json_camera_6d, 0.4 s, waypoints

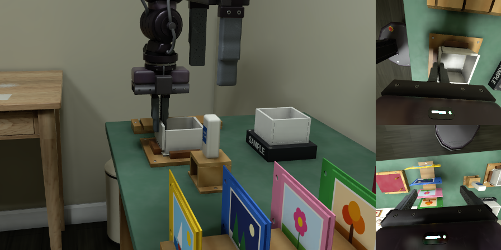R 28 -73 548, -3 95 31, -25 -31 92, 110. L -59 1 944, -3 95 31, 97 -4 24, 4. Base. Camera 355, 3 -95 -31
{"right": {"position": [0.028, -0.073, 0.548], "rotation": [-0.968, 0.052, -0.245, -0.249, -0.305, 0.919], "gripper": 0.110}, "left": {"position": [-0.059, 0.001, 0.944], "rotation": [-0.243, -0.308, 0.920, 0.969, -0.045, 0.241], "gripper": 0.004}, "base": [0.000, 0.000, 0.000]}

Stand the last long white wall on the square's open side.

{"right": {"position": [0.027, -0.073, 0.548], "rotation": [-0.968, 0.052, -0.245, -0.249, -0.305, 0.919], "gripper": 0.110}, "left": {"position": [-0.059, 0.014, 0.948], "rotation": [-0.244, -0.307, 0.920, 0.969, -0.045, 0.242], "gripper": 0.000}, "base": [0.000, 0.000, 0.000]}
